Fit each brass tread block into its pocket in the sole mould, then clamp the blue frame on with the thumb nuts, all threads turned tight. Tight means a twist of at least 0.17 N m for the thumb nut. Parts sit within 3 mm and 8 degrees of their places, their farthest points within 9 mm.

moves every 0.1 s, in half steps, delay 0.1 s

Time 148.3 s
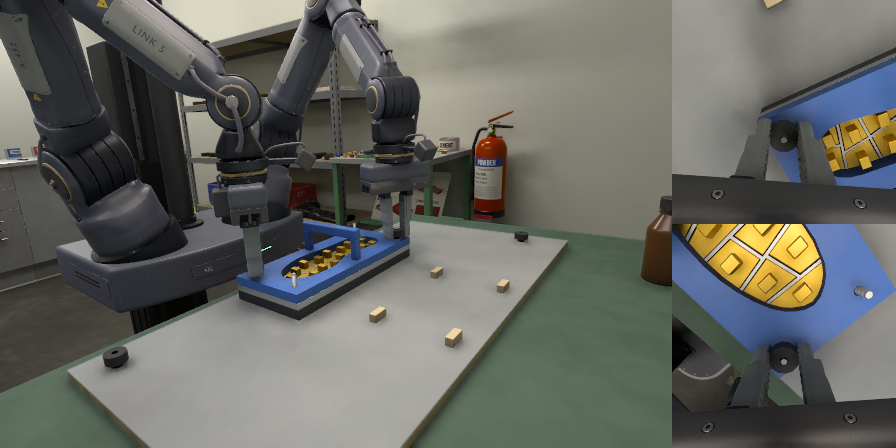C515 R468553390500600500514500401023e410443382 L525554425501600500403501475021e502445482

R500500500500626500500 L498500506502626501500
R500500500500626500500e512492518 L500500506502626501500
R500500500500626500500 L500500506502626501500
R500500500500626500500 L500500506502626501500
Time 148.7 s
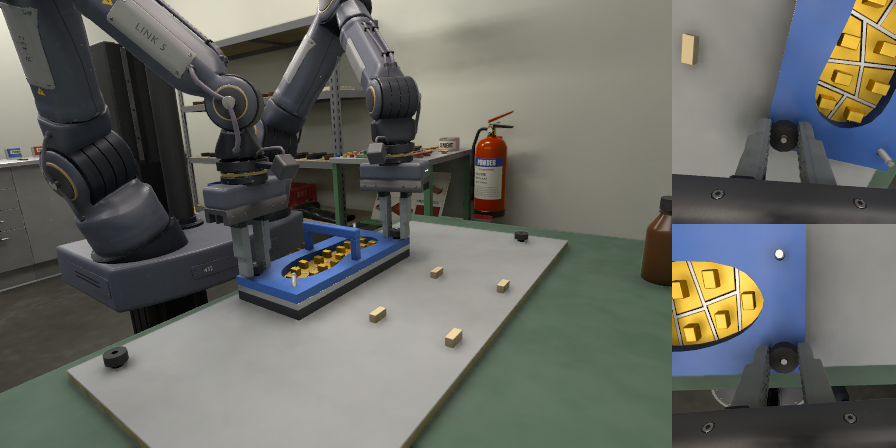C515 R468553390500600500432500427023e412440387 L525554425500600500420501560021e508447486

R500500500500624500500 L500500504502622501500
R500500500500626500500 L500500504502624501500
R500500500500624500500 L500500504500624500500
R500500500500624500500 L500500504501626498500
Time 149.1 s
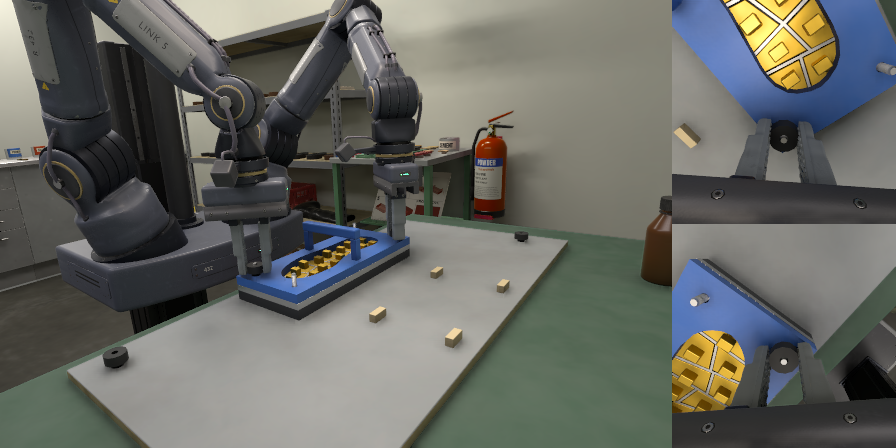C515 R469553390500600500400500506023e414438392 L524554425500600500494500600021e513451489

R500500500500624500500 L500500504501622498500
R499498502500500500500 L499498502500500500500
hold
hold
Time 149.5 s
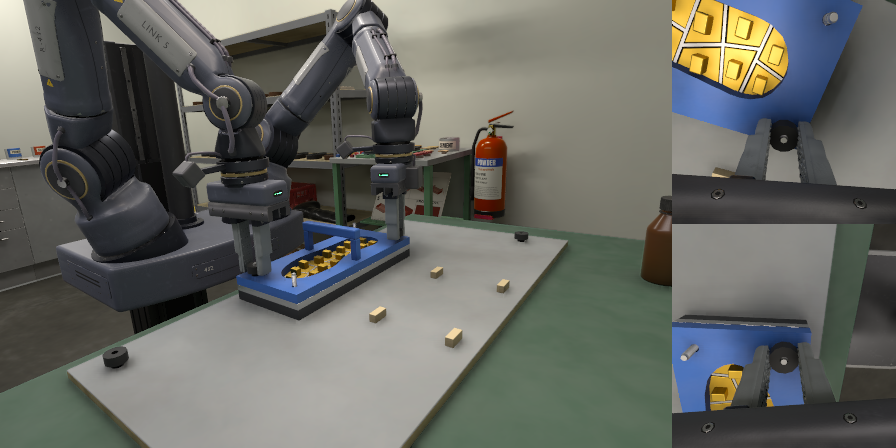C515 R469553390500600500409500541023e416437397 L525554425500600500531500595021e517453492

hold
hold
R499498502500500500500 L499498502500500500500
R499498502500512500500 L499498502500512500500
R499498502500524500500 L499498502500524500500
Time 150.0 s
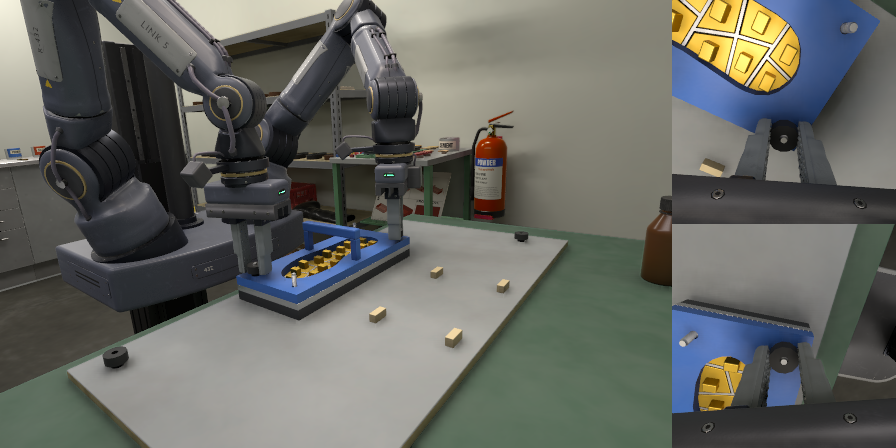C515 R469553390500600500407500538023e415437396 L524554425500600500527500596021e516452491

R499498502500522500500 L499498502500522500500
hold
hold
R499498502500504500510 L499498502500504500511
